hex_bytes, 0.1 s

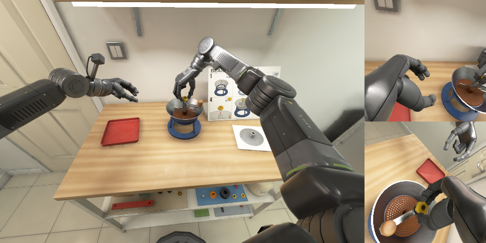R 15 350 545, 0 100 0, -94 0 -33, 22, tips 14 27 124, 23 64 125, 6 65 124, -10 43 56, -22 42 51. L -197 309 489, 68 71 18, 25 0 -97, 40, tips 15 -19 124, 24 -74 125, 7 -75 125, -10 -41 66, -21 -39 60. Base. Head -20 41. Camera 552, 1 68 73, 100 -1 0

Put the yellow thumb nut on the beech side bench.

8037FD7DD800800800EBD80080080080080080080080080080080080080080080080080080080080080093B800800800800800800800800800800800800800800800800800800800800
